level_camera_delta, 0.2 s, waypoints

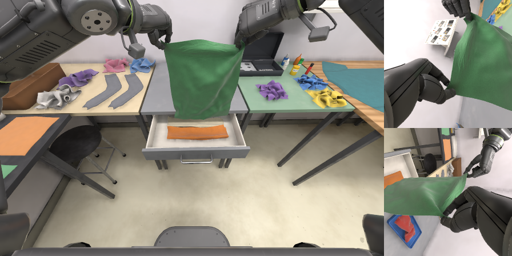R 139 131 422, -1 74 67, -100 3 -5, 0, tips 12 34 103, 15 45 104, 5 38 52, -9 36 47, -18 35 43. L -78 131 419, -1 81 59, -71 41 -57, 0, tips 13 -34 103, 14 -47 104, 5 -38 53, -9 -36 47, -18 -35 43. Base. Head 0 49. Camera 1268, 0 75 66, 100 0 0

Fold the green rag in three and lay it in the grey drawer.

R493517482492499499500t502511495i501489495m500500500r501499501l501499501 L492517483492502501500t501488495i502512495m500500500r500501500l500501501 B500500500
